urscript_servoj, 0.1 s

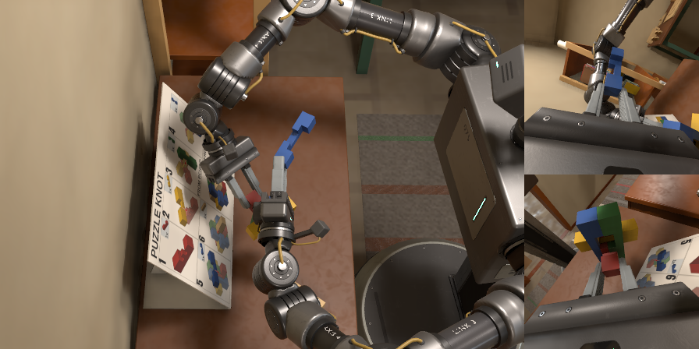R joints 110 21 -122 77 -29 63 -127, 559 -64 1012, -39 63 -67, 85 53 1, 27. L joints 105 27 -125 100 43 28 -156, 507 -41 1171, -19 -97 13, -19 -10 -98, 27. Torso joints 673. Base. Camera 657 687 2440, -8 -49 -87, -99 14 1
servoj([1.9204, 0.3614, -2.1317, 1.3483, -0.5031, 1.0930, -2.2080]) # right
rq_move(193) # right
servoj([1.8413, 0.4685, -2.1839, 1.7403, 0.7584, 0.4852, -2.7237]) # left
rq_move(193) # left
set_torso([0.673])
set_base([0.000, 0.000, 0.0000])

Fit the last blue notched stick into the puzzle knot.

servoj([1.9389, 0.3259, -2.1396, 1.3043, -0.5067, 1.1610, -2.2162]) # right
rq_move(255) # right
servoj([1.7422, 0.4270, -2.1559, 1.4483, 0.8732, 0.7436, -2.7052]) # left
rq_move(255) # left
set_base([0.000, 0.000, -0.0001])
